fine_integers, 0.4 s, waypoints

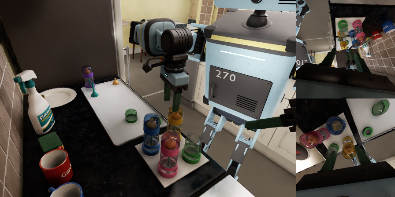R 465 -84 197, 0 0 -100, -45 -89 0, 60. L 448 173 240, 7 -79 -61, 91 -21 37, 58. Base. Camera 881 214 516, -61 -60 -52, -71 71 1
46496,-8391,19655,-30527,7333,74,6012,44771,17310,23958,19015,12617,-5392,5782,0,0,0

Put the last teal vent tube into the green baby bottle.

46802,-18679,18738,-29392,11037,70,3141,44796,7770,24525,19013,12614,-5385,5782,34,46,4
